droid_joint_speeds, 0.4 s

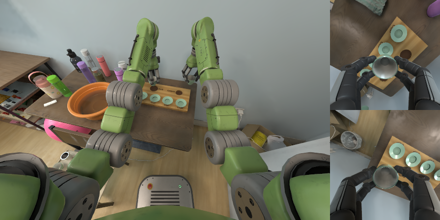R joints -3 56 48 10 117 151 17, 672 -163 954, 1 0 -100, -24 97 0, 38, tips 18 -26 147, 18 28 147, -18 28 146, -18 -26 146. L joints -12 56 45 14 114 154 -31, 660 74 953, 0 0 -100, 93 38 0, 38, tips 19 27 146, 18 -27 146, -18 -26 146, -18 27 146. Torso joints 546. Base. Head 0 53. Camera 110 0 1384, 60 0 -80, 0 -100 0

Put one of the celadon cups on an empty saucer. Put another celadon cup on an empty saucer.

[-0.02, -0.15, 0.11, 0.04, 0.00, 0.00, 0.00, 0.82, 0.000, 0.000, 0.000, 0.000, 0.000, 0.000, 0.000, 0.000, 0.000, 0.000, 0.000, 0.000, 0.00, -0.06, -0.05, 0.09, 0.04, -0.04, 0.04, 0.82, 0.000, 0.000, 0.000, 0.000, 0.000, 0.000, 0.000, 0.000, 0.000, 0.000, 0.000, 0.000, 0.000, 0.000, 0.000, 0.002, 0.00, 0.00]
